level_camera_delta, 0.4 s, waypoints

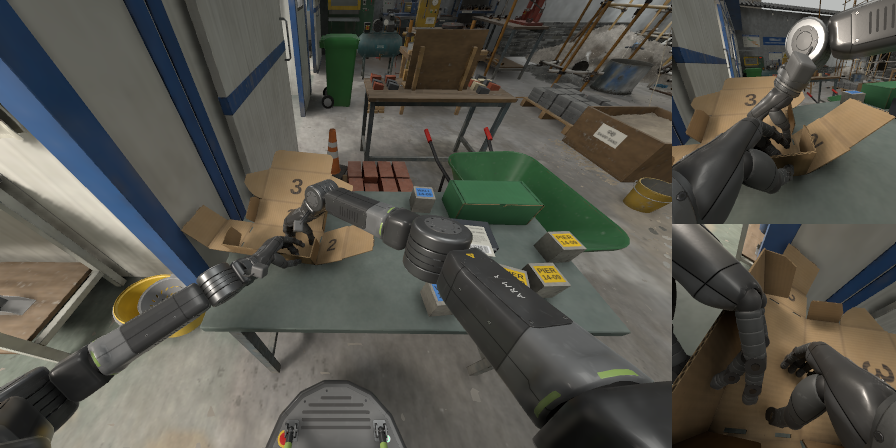R -114 578 471, 10 99 -5, -90 11 42, 62, tips 15 8 124, 21 85 125, 4 85 125, -12 86 121, -28 88 109. L -108 538 372, 64 73 23, 0 30 -95, 16, tips 14 -36 123, 20 -83 128, 4 -50 127, -12 -66 121, -27 -87 110. Base. Head 0 45. Camera 600, 0 73 68, 100 0 0

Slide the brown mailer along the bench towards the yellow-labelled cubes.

R567504479499501499501t500499500i500502500m500500500r500500500l500500500 L570499480499500500485t501483494i500500500m502518490r500499500l500498500 B500500500 E500495
